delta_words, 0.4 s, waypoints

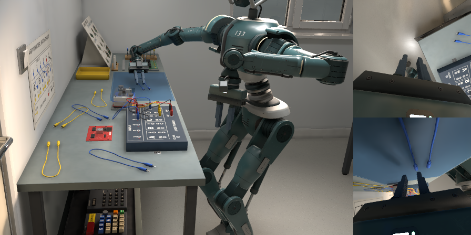R -185 587 2049, 18 69 -70, 96 2 27, 26. L 164 443 1093, -8 99 -13, -84 1 55, 26. Base. Camera 628, 1 36 93, 100 -4 0

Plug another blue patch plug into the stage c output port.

R right 10 up 1 away 3 ccw 1 L right 0 B500500500
